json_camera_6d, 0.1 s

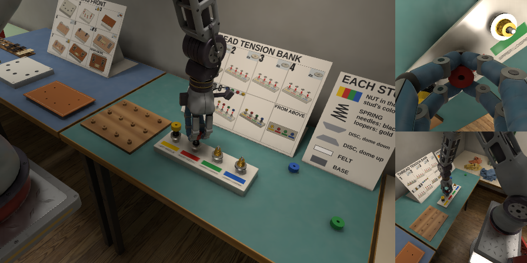R -2 7 778, -7 79 61, 29 60 -74, 0, tips 19 -6 146, 18 7 146, -18 7 147, -18 -6 146. Base. Camera 575, 6 -78 -62
{"arm": {"position": [-0.002, 0.007, 0.778], "rotation": [0.955, -0.124, 0.269, 0.288, 0.604, -0.743], "gripper": 0.000, "thumb": [0.019, -0.006, 0.146], "index": [0.018, 0.007, 0.146], "middle": [-0.018, 0.007, 0.147], "ring": [-0.018, -0.006, 0.146]}, "base": [0.000, 0.000, 0.000]}

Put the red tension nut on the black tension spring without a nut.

{"arm": {"position": [-0.002, 0.006, 0.779], "rotation": [0.970, 0.195, -0.148, -0.236, 0.589, -0.773], "gripper": 0.000, "thumb": [0.019, -0.002, 0.144], "index": [0.018, 0.000, 0.143], "middle": [-0.018, 0.001, 0.144], "ring": [-0.018, -0.001, 0.143]}, "base": [0.000, 0.000, 0.000]}
